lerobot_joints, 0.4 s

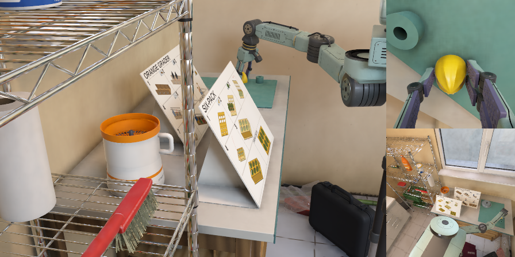R joints 67 97 -89 43 92 -80 6, 762 -529 34, 22 -13 -97, 50 87 0, 49. Torso joints 617. Base. Camera 234 1288 602, 37 -84 -40, -92 -39 -3
{"j1.pos": 67.3, "j2.pos": 96.5, "j3.pos": -89.4, "j4.pos": 42.5, "j5.pos": 92.5, "j6.pos": -80.5, "j7.pos": 5.5, "grip.pos": 41, "t1.pos": 617.3, "forward.pos": 0.0, "left.pos": 0.0, "turn_left.pos": 0.0}

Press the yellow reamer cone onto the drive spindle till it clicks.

{"j1.pos": 68.0, "j2.pos": 98.2, "j3.pos": -88.1, "j4.pos": 44.9, "j5.pos": 92.6, "j6.pos": -82.4, "j7.pos": 7.1, "grip.pos": 33, "t1.pos": 617.3, "forward.pos": 0.0, "left.pos": -0.1, "turn_left.pos": 0.0}
